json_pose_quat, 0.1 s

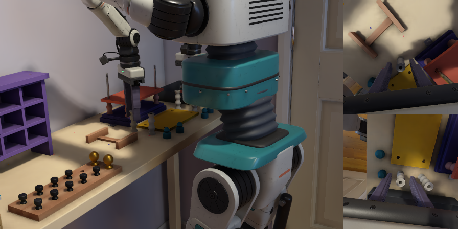R 395 -271 59, -1 0 -100, 99 17 -1, 52. L 417 31 59, -1 0 -100, 92 -40 -1, 51. Base. Camera -673 1049 510, 64 -71 -29, -75 -66 -4
{"right": {"position": [0.395, -0.271, 0.059], "rotation": [0.002, -0.645, -0.764, 0.002], "gripper": 0.052}, "left": {"position": [0.417, 0.031, 0.059], "rotation": [0.001, -0.835, -0.550, 0.003], "gripper": 0.051}, "base": [0.000, 0.000, 0.000]}

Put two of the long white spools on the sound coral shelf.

{"right": {"position": [0.395, -0.272, 0.055], "rotation": [0.001, -0.645, -0.764, 0.002]}, "left": {"position": [0.417, 0.031, 0.055], "rotation": [0.000, -0.835, -0.550, 0.002]}}
